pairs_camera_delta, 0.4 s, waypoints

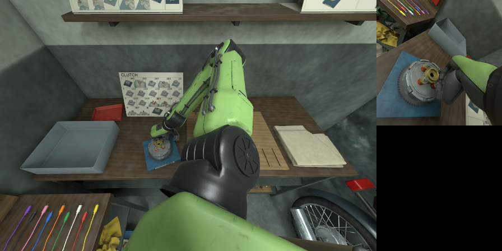R -152 77 707, 1 49 87, -100 3 0, 5, tips 17 33 106, 18 62 108, 7 43 74, -10 40 66. Base. Head -66 52. Camera 698, 0 -61 -79

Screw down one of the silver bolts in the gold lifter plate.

position x=+0 y=+0 z=+0 rotation rx=-0.1 ry=+0.1 rz=+0.1 grip=-5 thumb thumb_x=+1 thumb_y=+3 thumb_z=+0 index index_x=+0 index_y=-9 index_z=+0 middle middle_x=+0 middle_y=+0 middle_z=+0 ring ring_x=+0 ring_y=+0 ring_z=+0 | base forward=+0 left=+0 turn_left=+0.0
